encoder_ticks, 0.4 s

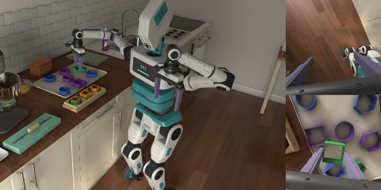R joints 78 110 -69 105 96 -99 1, 258 -580 111, 0 -1 -100, -9 -100 1, 62. L joints 165 65 -127 105 -54 114 -141, 320 360 311, 0 0 -100, 0 -100 0, 128. Torso joints 382. Base. Camera 1234 1130 1017, -61 -62 -50, -74 66 8
2938,3302,1265,3246,3140,926,2064,62,3923,2785,605,3246,1436,3350,438,128,382,0,0,2048

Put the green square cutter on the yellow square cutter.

2924,3256,1295,3338,3162,926,2390,53,3922,2787,605,3247,1436,3349,439,128,383,0,0,2048
